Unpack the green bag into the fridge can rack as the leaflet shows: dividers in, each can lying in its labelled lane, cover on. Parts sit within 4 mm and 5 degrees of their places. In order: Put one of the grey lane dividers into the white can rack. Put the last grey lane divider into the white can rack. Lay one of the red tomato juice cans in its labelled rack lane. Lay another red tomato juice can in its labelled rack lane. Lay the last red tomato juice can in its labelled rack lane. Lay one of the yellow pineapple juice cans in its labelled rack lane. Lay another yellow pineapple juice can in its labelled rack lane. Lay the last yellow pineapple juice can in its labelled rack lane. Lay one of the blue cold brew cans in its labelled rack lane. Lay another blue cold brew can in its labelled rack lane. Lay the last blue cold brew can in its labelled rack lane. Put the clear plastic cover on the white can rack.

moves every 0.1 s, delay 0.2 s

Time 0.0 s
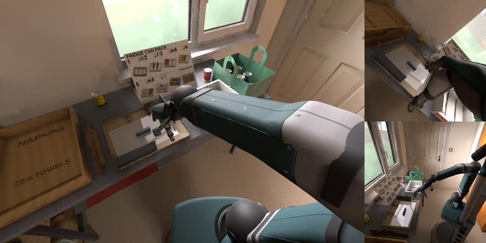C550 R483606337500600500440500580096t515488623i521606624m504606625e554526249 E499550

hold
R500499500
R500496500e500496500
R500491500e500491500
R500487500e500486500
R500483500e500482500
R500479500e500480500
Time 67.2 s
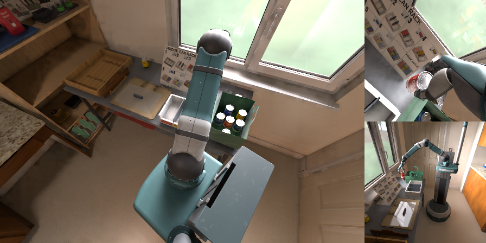C558 R541665442494597477524523594048t515517624i521579625m504579625e523559354 E448558

R445510495500492501500
R445509495500491500500
R444508494500491500500
R444508494500491500500
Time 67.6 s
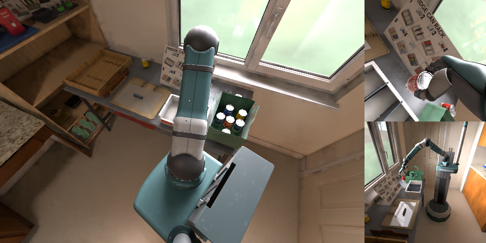C558 R518669440497597476512524596048t515517624i521579625m504579625e513557355 E448558

R445508493500491500500
R445508493500491500500
R445510493500491501500
R445512493501490500500
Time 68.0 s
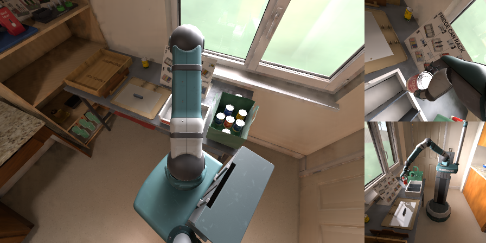C558 R495673437500597476498524597048t515517624i521579625m504579625e503556355 E448558

R446514492500490500500
R447516492500490500500
R448518492500491500500
R448521492500491500500
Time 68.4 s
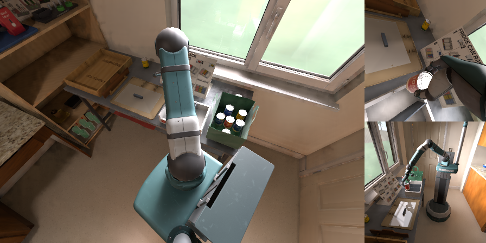C558 R473679433504597476483524596048t515517624i521579625m504579625e492559356 E448558

R449523492500490500500
R449524492501490500500
R450524492501491500500
R452525492500491500500
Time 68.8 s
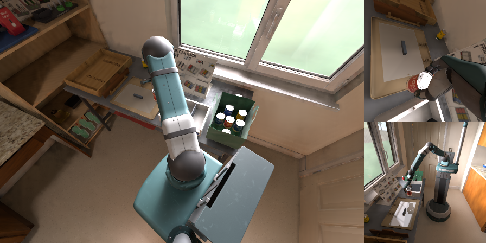C558 R451688430507597477469524592048t515517624i521579625m504579625e481566358 E448558

R455527493500491500500
R468529495500494500500
R483529497501497500500
R493523498
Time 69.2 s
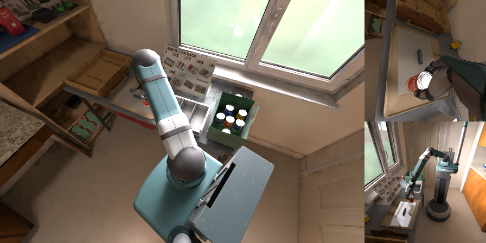C558 R432700427511597478458524587048t515517624i521579625m504579625e470577359 E448558

R498515499
R500507499
R500501500
R500500500500500500500
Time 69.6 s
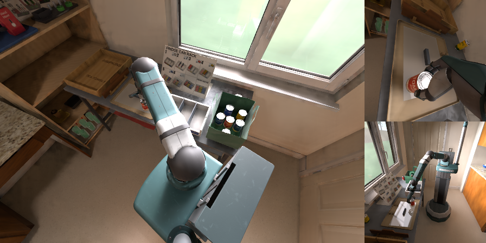C558 R429709426511597479456524587048t515517624i521579625m504579625e467586360 E448558

hold
R500501500t502530492i499480496m500488497
Rt501510498i500493499m500496499
Rt500499500i500501500m500501500
Rt500497500i500503500m500503500
Rt500496500i500505500m500505500
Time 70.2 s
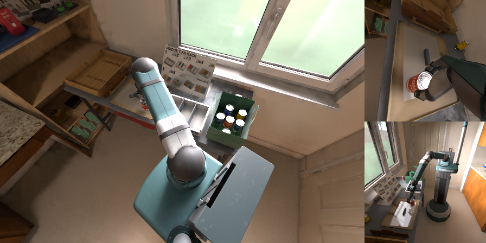C558 R429709426511597479456523587049t515515624i521579625m504579625e467586361 E448558

Rt500491500i500509500m500509500
Ri500506500m500505500
Rt500496500i500501500m500501500
R500500500501499500500t500495500i500504500m500504500
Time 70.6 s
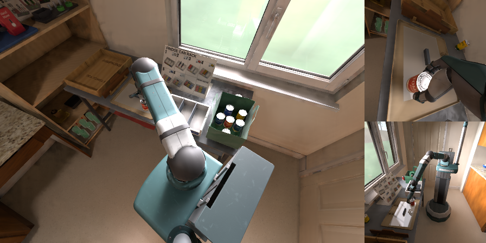C558 R429709426511597479456524587063t515509624i521586625m504586625e467586361 E448558

R500500499505494499500t500495500i500505500m500505500
R499500497509488499500
R499500495513483498500
R499501495517480496500
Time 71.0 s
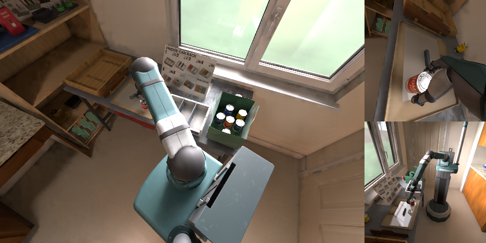C558 R429709426513598484451520585074t515502624i521591625m504591625e467585360 E448558

R499503495519479495500
R499504495519480495500
R500504496519481494500
R500505496520481493500
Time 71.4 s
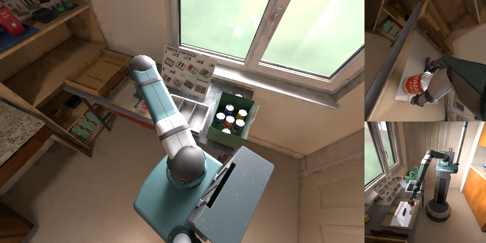C558 R429710425518597514428503570077t515501624i521592625m504592625e465582359 E448558

R500506496521482492500
R501507496521483492500t500505500i500494500m500495500
R501508497522484491500
R501509497522485490500t500505500
